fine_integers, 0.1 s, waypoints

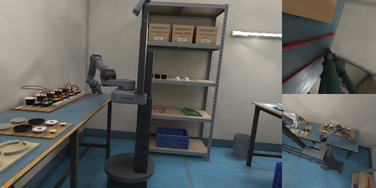R 413 -504 780, -11 -87 -49, 83 -35 44, 18. Base. Camera -146 1584 1124, 5 -99 -16, -100 -6 6
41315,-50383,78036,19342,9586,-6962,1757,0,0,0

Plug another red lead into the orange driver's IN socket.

41603,-50513,77537,19331,9851,-6801,0,0,59,2
